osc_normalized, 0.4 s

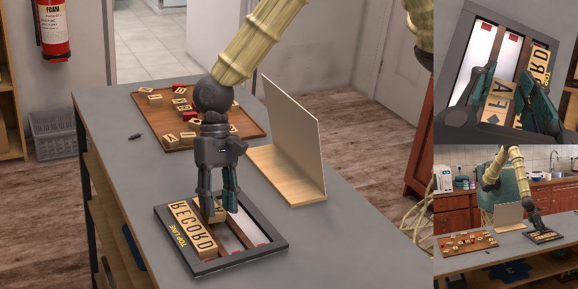R 787 -178 63, 16 41 -90, 99 -10 12, 41. Base. Camera 1303 589 752, -47 -72 -51, -85 53 4

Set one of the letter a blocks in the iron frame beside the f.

[0.009, -0.002, -0.039, 0.012, 0.125, -0.003, 0.45, 0.000, 0.000, 0.000]
